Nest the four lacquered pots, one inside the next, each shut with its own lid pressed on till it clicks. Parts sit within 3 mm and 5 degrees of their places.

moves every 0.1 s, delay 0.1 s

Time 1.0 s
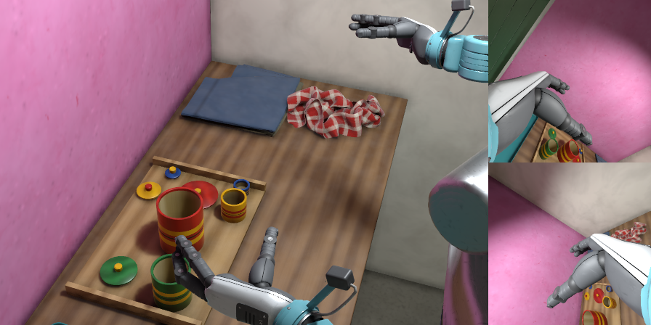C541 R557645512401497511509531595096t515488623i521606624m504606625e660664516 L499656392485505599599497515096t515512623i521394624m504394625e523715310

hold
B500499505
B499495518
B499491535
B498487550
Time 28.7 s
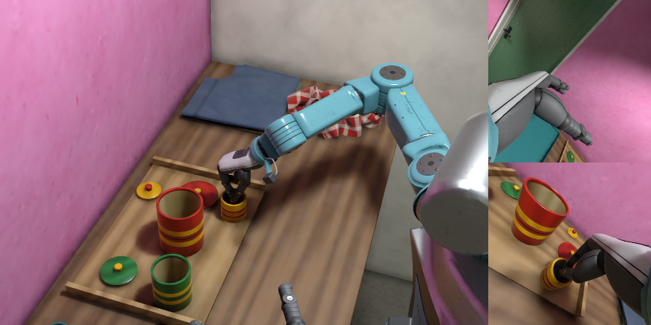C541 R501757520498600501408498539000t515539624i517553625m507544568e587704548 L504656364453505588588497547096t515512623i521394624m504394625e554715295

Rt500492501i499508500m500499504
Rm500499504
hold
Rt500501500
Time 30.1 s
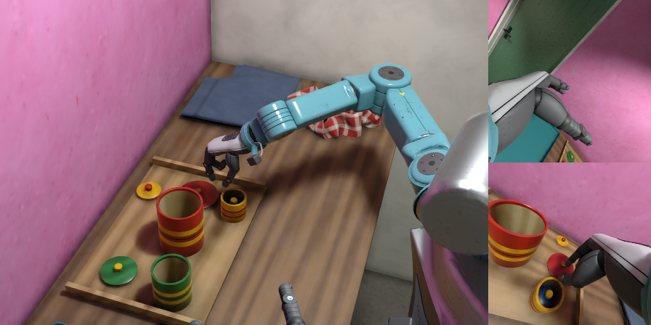C541 R488750526485598490416493553008t515530624i515564625m507543574e582706548 L504656364453505588588497547096t515512623i521394624m504394625e554715295

R454504522492513507500
R453505521493513506500
R453508520494513504500e462512486
R455511519495513502500
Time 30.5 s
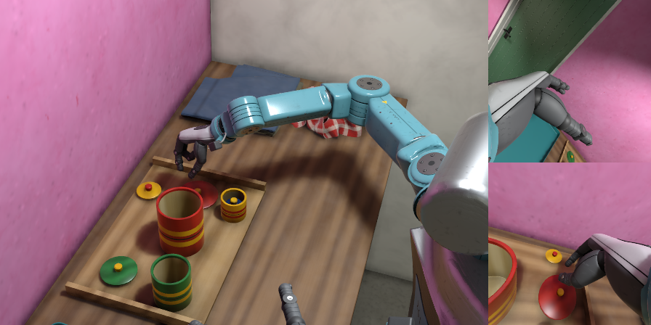C541 R471751534475595482426493567008t515530624i515564625m507544574e572711545 L504656364453505588588497547096t515512623i521394624m504394625e554715295

R462513515496512501500
R472514509497509501500
R485510504499506501500
R494505501
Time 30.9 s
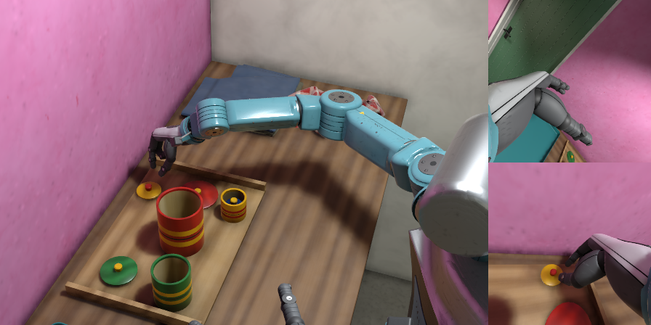C541 R454756540470593480438497578008t515530624i515564625m507544574e557715538 L504656364453505588588497547096t515512623i521394624m504394625e554715295

hold
R500501500500500500500
hold
hold
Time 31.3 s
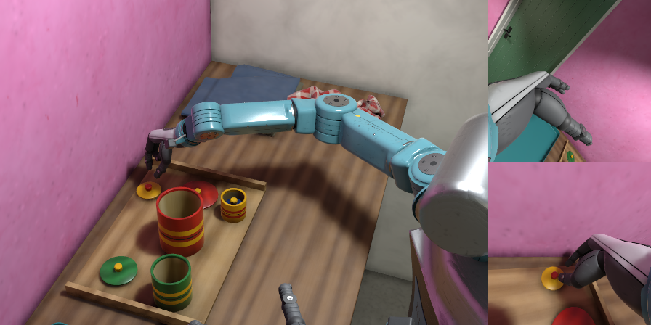C541 R453757540469593481440497580008t515530624i515564625m507544574e556716536 L504656364453505588588497547096t515512623i521394624m504394625e554715295

R499503499t500497500i500503500
R498507498i500504500
R496513497i500503500
R494518496
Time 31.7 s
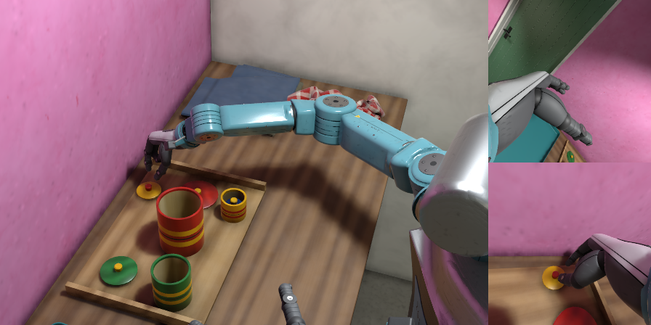C541 R452759540469593481440497580012t515528624i515567625m507544574e555717536 L504656364453505588588497547096t515512623i521394624m504394625e554715295

R494520495
R495518496
R497511498
R498505499
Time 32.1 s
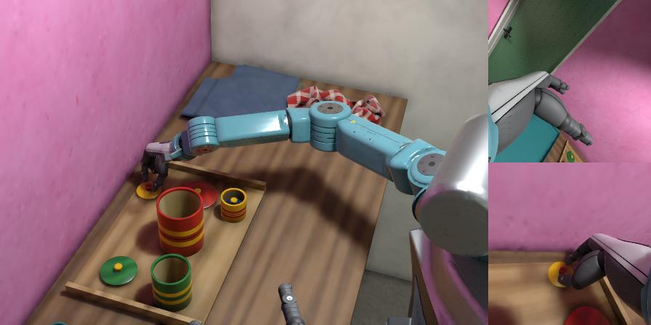C541 R450767538470593480440497580013t515527624i515567625m507544574e553720533 L504656364453505588588497547096t515512623i521394624m504394625e554715295

hold
hold
hold
Rt501506500i500496500
hold
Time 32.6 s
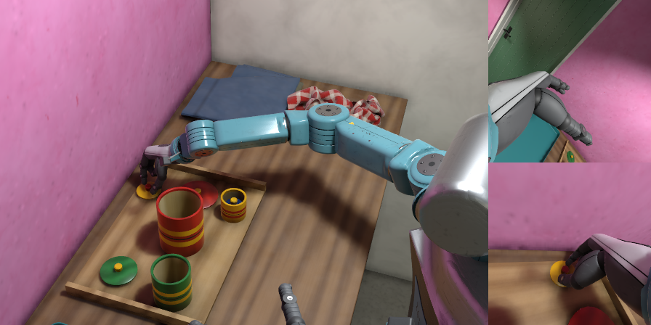C541 R450768538469593481440497580013t515527624i515567625m507544574e553720533 L504656364453505588588497547096t515512623i521394624m504394625e554715295

Ri500495500
Rt500505500i500495500
Ri501495500
Rt500502499i501497499
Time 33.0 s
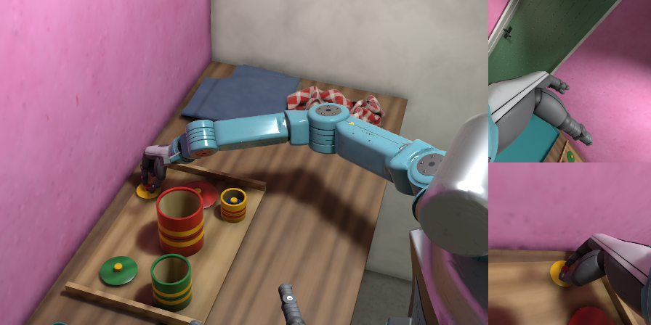C541 R450768538469593481440497580005t515533625i515562626m507544574e553720533 L504656364453505588588497547096t515512623i521394624m504394625e554715295

Rt500506497i501492497m500500498
Rt501511496i502488496m500500497
R500497499t501513496i502488496m500500497
R501490499m500500497
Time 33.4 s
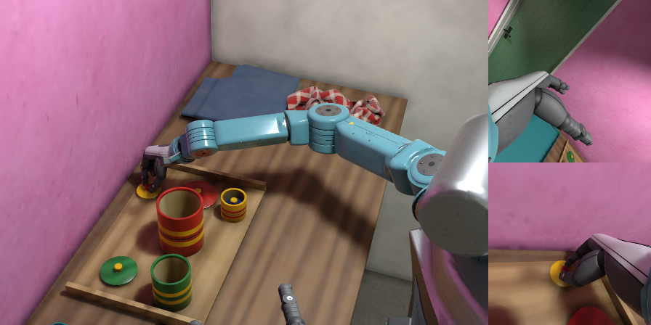C541 R450767538470593481440497580004t515533624i516560625m507544572e553720533 L504656364453505588588497547096t515512623i521394624m504394625e554715295

R508482498500499500500m500500497
R519475494500498500500m500500497
R530472490500498500500m500500497
R539474487499498499500
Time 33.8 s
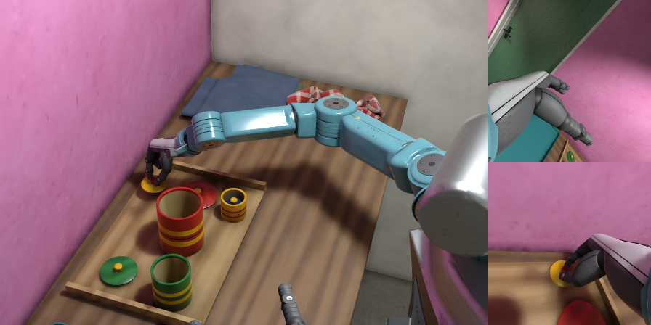C541 R455759536470593480439497579003t515534624i516560625m507544569e556718536 L504656364453505588588497547096t515512623i521394624m504394625e554715295

R544478485499498499500m500500497
R546482484499497499500
R547485484500497499500m500500497
R547487483500497499500
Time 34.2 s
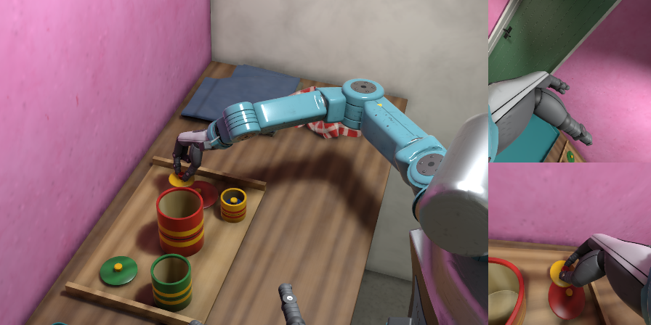C541 R473750530471593479436497577003t515534624i516560625m507544565e571712544 L504656364453505588588497547096t515512623i521394624m504394625e554715295

R548490483499497500500
R548493483499497500500t502512496m500501499
R543497485499497499500
R534503488
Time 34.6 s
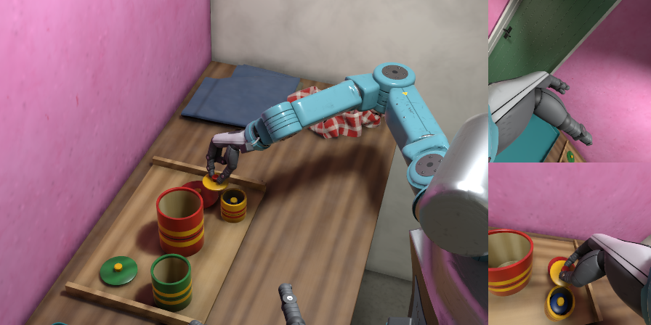C541 R493746522471593478433497574004t516534624i516560625m507545563e587704548 L504656364453505588588497547096t515512623i521394624m504394625e554715295

R522506492
R510505497500499499500
R503503499
hold
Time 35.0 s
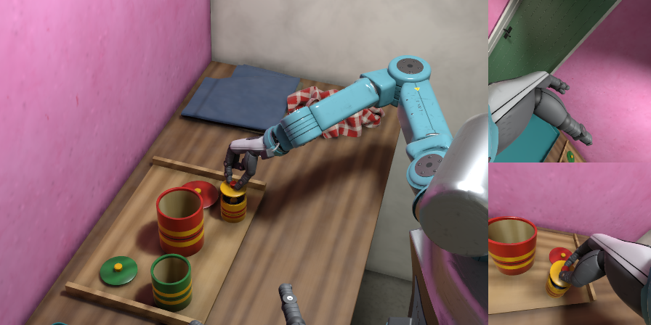C541 R501748520472593477432498573004t516534624i516560625m507545563e595699549 L504656364453505588588497547096t515512623i521394624m504394625e554715295

hold
hold
R499508501
R499516501
R500516501
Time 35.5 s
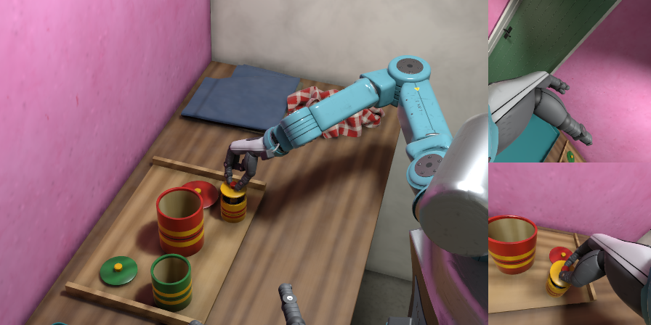C541 R501751520473593477432498573004t516534624i516560625m507545563e595700549 L504656364453505588588497547096t515512623i521394624m504394625e554715295

R500511500
R500509500
R500510500
R501512500
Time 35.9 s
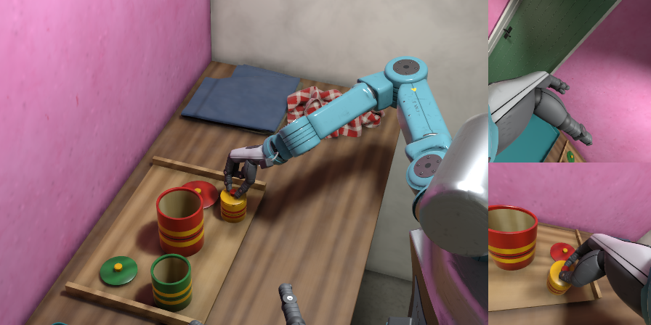C541 R501755520472593477432498573004t516534624i516560625m507545563e595700549 L504656364453505588588497547096t515512623i521394624m504394625e554715295

R501515500
R501515500
hold
R500510500
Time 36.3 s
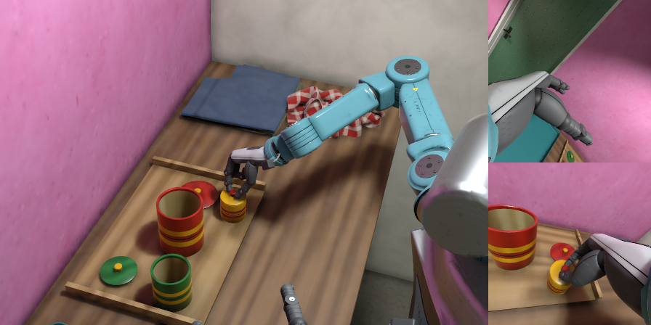C541 R501755520471593477432497573003t517534623i517561625m507545563e595700549 L505656364453505588588497547096t515512623i521394624m504394625e554715295

R499504500
R499497500
R499490500e501503501
R500485500
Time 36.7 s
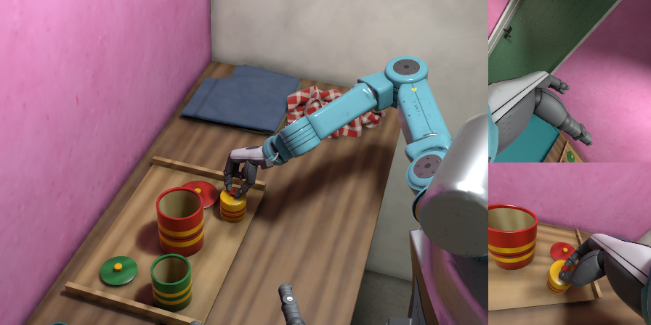C541 R501755520473593477432498573004t517534624i516561625m507545563e595700549 L504656364453505588588497547096t515512623i521394624m504394625e554715295

R500485500
R500490500
R500493500
R500496500
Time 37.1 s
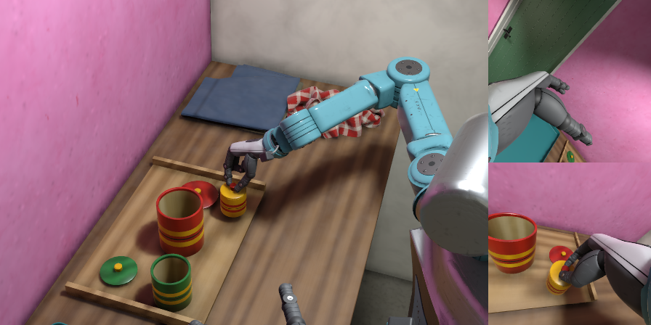C541 R501750520473593477432498573004t516534624i516561625m507545563e595700549 L504656364453505588588497547096t515512623i521394624m504394625e554715295

hold
hold
hold
R501498499
R501495498
